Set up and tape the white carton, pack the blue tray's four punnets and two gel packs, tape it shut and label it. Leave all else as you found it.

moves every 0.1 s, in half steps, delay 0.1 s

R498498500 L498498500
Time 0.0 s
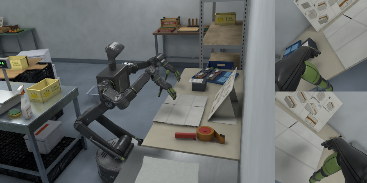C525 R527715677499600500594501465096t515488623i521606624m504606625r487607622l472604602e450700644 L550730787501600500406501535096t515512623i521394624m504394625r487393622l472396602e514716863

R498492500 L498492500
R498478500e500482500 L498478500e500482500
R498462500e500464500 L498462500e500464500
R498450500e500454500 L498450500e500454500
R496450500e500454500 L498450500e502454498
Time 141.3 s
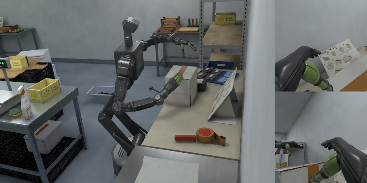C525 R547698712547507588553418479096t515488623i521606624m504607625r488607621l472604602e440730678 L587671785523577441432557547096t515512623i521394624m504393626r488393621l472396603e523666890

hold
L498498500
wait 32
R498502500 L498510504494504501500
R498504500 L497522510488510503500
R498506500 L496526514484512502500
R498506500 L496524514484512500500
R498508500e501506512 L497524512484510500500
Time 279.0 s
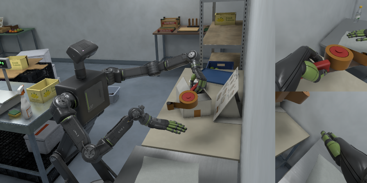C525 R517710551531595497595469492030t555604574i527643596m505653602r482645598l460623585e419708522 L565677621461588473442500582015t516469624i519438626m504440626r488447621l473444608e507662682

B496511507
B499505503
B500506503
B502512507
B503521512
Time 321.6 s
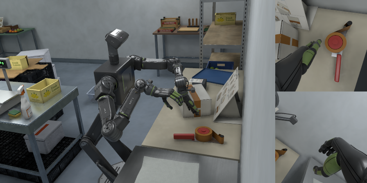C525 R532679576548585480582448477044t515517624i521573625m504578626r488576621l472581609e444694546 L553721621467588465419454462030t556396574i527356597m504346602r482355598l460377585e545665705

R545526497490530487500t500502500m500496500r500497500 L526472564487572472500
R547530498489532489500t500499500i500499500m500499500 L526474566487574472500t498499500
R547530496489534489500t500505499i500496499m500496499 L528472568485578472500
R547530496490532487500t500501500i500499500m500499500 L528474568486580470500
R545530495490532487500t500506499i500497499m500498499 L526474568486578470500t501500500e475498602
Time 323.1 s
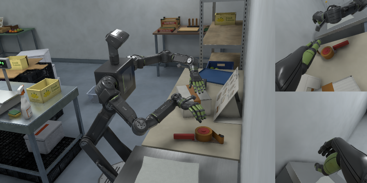C525 R567701570534560427528420447030t515524624i521569626m504570625r488570621l472571609e479710579 L574704668493598480495520598029t555396574i527356597m504346602r482355598l460377585e535669762

R515510496497510496500 L506490521495526489500t501500500
hold
hold
hold
Lt501500500
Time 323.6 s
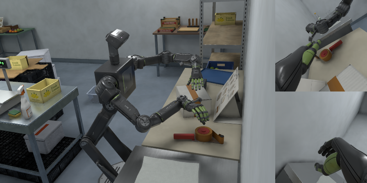C525 R570703569529557423521418447030t515524624i521569626m504570625r488570621l472571609e483709584 L576702673496597477516523596030t556396574i527356597m504346602r482355598l460377585e535670761

hold
hold
R497500496 L496496498t499500500
R497500494 L497496496
R497498496
hold
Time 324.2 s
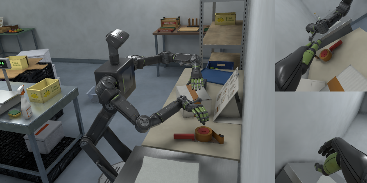C525 R570704568529557424521418447030t515524624i521569626m504570625r488570621l472571609e483710583 L576702673496597477516523596030t557397574i527356597m504346602r482355598l460377585e535670761

Lt498499500
Lt500500501
Lt501500500 B499503503
Lt500500501 B498509510
Lt500500499 B496517518
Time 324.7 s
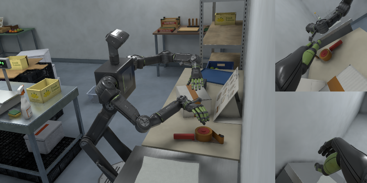C525 R571704569530558424522418447030t515524624i521569626m504570625r488570621l472571609e483709584 L576702674496597477515523596030t557396574i527356597m504346602r482355598l460377585e535670762

Lt501500500 B494524526
Lt500500499 B492531533
L499498508500502500500t499500500 B491538540
L498498504 B489543546
B487547551
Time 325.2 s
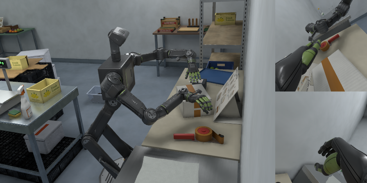C525 R584704603539558428528418450030t515524624i521569626m504570625r488570621l472571609e494710604 L576702707499597478504522597030t555396574i527356597m504346602r482355598l460377585e526670786

B485552556
B484556560
B484558563
B483559564
B482561567
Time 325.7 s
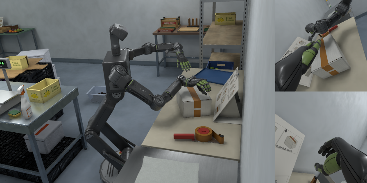C525 R596704668554557438538418457030t515524624i521569626m504570625r488570621l472571609e508710646 L566702768504597478483523596030t555396574i527356597m504346602r482355598l460377585e500670831

B483561566
B483561565
B484558563
B484556561
B485553557
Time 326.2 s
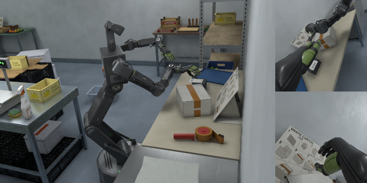C525 R593703741567557453548418468030t515524624i521569626m504570625r488570621l472571609e513710699 L539702830509597479460523589030t555396574i527356597m504346602r482355598l460377585e460670876

B487549552
B488544548
B490539542
B492533535
B494525527
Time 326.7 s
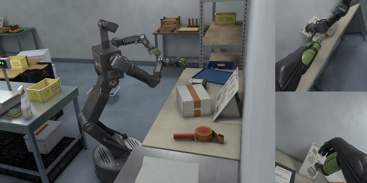C525 R579703793575557466553418477030t515524624i521569626m504570625r488570621l472571609e507710739 L509702871513597481444523580030t555396574i527356597m504346602r482355598l460377585e421670903

B495519521
B497512513
hold
hold
hold
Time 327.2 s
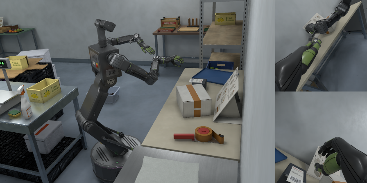C525 R573704807576557470554418480030t515524624i521569626m504570625r488570621l472571609e504710753 L499702882514597482440523577030t555396574i527356597m504346602r482355598l460377585e407670910

hold
hold
hold
hold
hold
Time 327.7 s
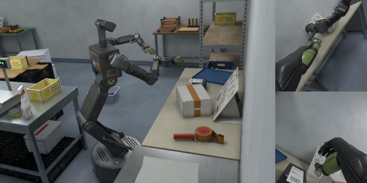C525 R573704807576557470554418480030t515524624i521569626m504570625r488570621l472571609e504710753 L499702882514597482440523577030t555396574i527356597m504346602r482355598l460377585e407670910

hold
R505554493499500494500t500503500i500497499m500497500r500497500l500497500
R509608491496500487500t501507499i500495499m500499500
R513624490494498485500t500503500i500498500m500497500l500498500 L498498498
R518606488496498485500t501508498i500496499
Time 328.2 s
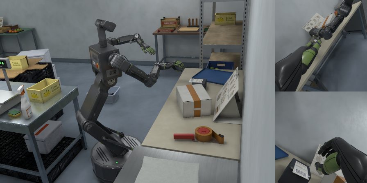C525 R575718806580552469549415482024t515528624i521566625m504568625r488567621l472569609e500714752 L500702881514597482440523577030t555396574i527356597m504346602r482355598l460377585e407670910

R520588486497498490500t500497500i500501500m499500500
R522570487499498494500t500506499i500496500m500498500
R526546487t499495501i500503501m500501500
R528530487500500500500t500503500i500499500m500498500
R532518484t500496501i500502500m500500501
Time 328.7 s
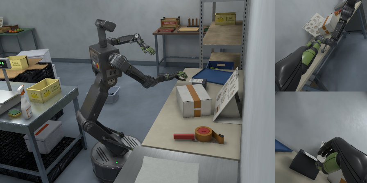C525 R582738803583546469543411484021t515530623i521565625m504567625r488567621l472569609e496717756 L500702882514597482440523577030t555396574i527356597m504346602r482355598l460377585e407670910

R536512482500500500500m500499500
R541508481m500501500
R540504483
R524500489
hold
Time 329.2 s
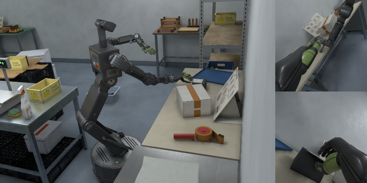C525 R592742799583545469543411484024t515528624i521566625m504567625r488567621l472569609e497713761 L500702881514597482440523577030t555396574i527356597m504346602r482355598l460377585e407670910

hold
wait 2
R499498496
Rt500504500i500496500m500495500r500496500l500494500
hold
Ri500496500m500495500r500496500l500494500
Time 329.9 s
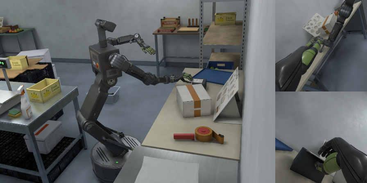C525 R592742799583546469543411484022t515528624i521565625m504566625r488566621l472568610e497713762 L500702882514597482440523577030t555396574i527356597m504346602r482355598l460377585e407670910

Rt500503500i500496500m500495500r500496500l500494500
Rt500503500i500496500m500495500r500496500l500494500
Ri500496500m500495500r500496500l501494500
Rt499503500i500495500m500495500r500496500l501494500
Rt499503500i500495500m500497500r500496500
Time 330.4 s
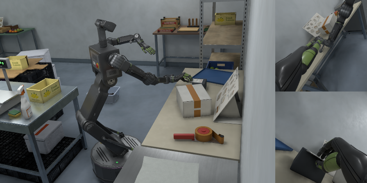C525 R592741799583546469543411484009t516534624i521559625m504558626r488559621l472557610e497713762 L500702882514597482440523577030t555396574i527356597m504346602r482355598l460377585e407670910

Rt500504500i500495500m500500499r500496500
Rt500504500i500500499r500496500
Rt500504500i500501499r500496500
Rt500504500
R498494498t500504500r500501500 L501498494
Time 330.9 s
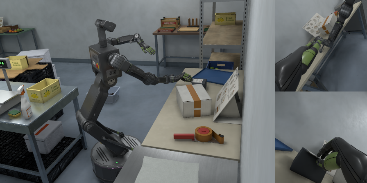C525 R592741799583545469543411484003t515539624i521556625m504557625r487554622l473553610e497713762 L500702882514597482440523577030t555396574i527356597m504346602r482355598l460377585e407670910

R498484498t501505498i499497499m500499499r500498499l500501500 L503500488
R496474498t502510496i499494498m500497499 L506502483
R492470501t502514493i499492497m500496498 L506504483500502500500
R483468504r501498499e508498481 L504504482
R477466505t501512496 L504502484
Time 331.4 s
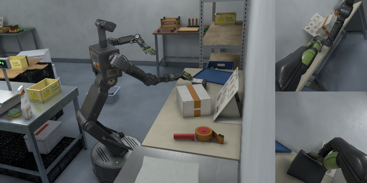C525 R592737800583546469543411484000t515543623i521555624m504556624r487552621l473554610e498713758 L501703879514597482440523577030t555396574i527356597m504346602r482355598l460377585e408671910

R471464507t501511496i500492497 L506502483
R465464510 L506504483
R465458510 L506504481500502500500
R469450508m501496499 L509504479
R475438507 L511504477500502500500
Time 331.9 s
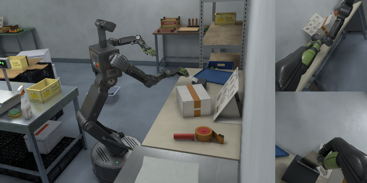C525 R584728803583546469543411484000t515544623i521555624m504556624r488551621l473554610e499714753 L503705875513597481441523577030t555396574i527356597m504346602r482355598l460377585e411672909

R479422506 L509506475
R481408504e521476493 L509506475
R484396502e527470495 L509506475502502500500
R488410499498492502500e525476481 L511506475
R491450491491478509500 L511506475500502500500
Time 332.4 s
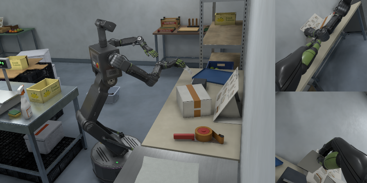C525 R578706805583546469543411484000t516544623i521555624m505555625r488551621l473554610e504710750 L506707869513597482442522578030t555396574i527356597m504346602r482355598l460377585e414673908

R492474485484466514500 L511504475
R492482483480460516500 L509506475500502498500
R490478481480454518500 L509506475
R488476480481450524500e514462399 L509506475
R485474478482444528500e511446391 L511506475500502500500
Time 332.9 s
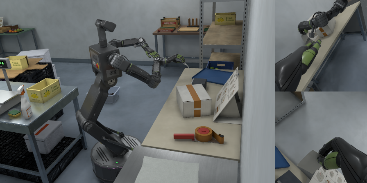C525 R576697802584553488555417513000t516544623i521555624m505555625r488551620l473554610e508707730 L509709863513597481444523579030t555396574i527356597m504346602r482355598l460377585e418674907

R481474475484438530500e506432384 L511506477
R475476473488436533500e498422385 L509506479e517498494
R469480472494436534500e487418394 L507504479500502500500
R467480474498440530500e481412405 L506502481
R470486478505452523500 L506504487
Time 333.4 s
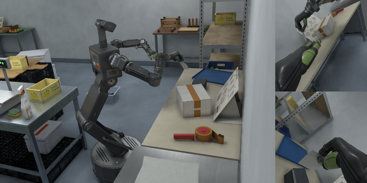C525 R569693797562575522555438556000t516544623i521555624m505555625r488551620l473554610e508688700 L512711857512597481445523580030t555396574i527356597m504346602r482355598l460377585e423674905

R474492481510462517500 L503504490
R476496483510468515500 L501502492
R476498485508470513500 L501502492
R476496485511470511500 L501500492
R475498487513472510500 L501500494
